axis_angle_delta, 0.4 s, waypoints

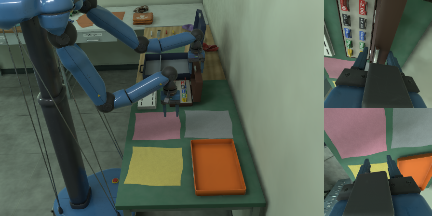R 489 -79 142, 0 1 -100, 100 1 0, 50. L 645 331 161, 0 0 -100, 100 0 0, 56. Base. Camera 505 -1400 1070, -4 83 -56, 100 1 -5

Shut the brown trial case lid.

right position: 0.0 0.0 0.0
left position: -2.7 0.0 0.4; rotation: -0.01 0.99 -0.15 0.2; gripper: 5.6
base: 0.0 0.0 0.0
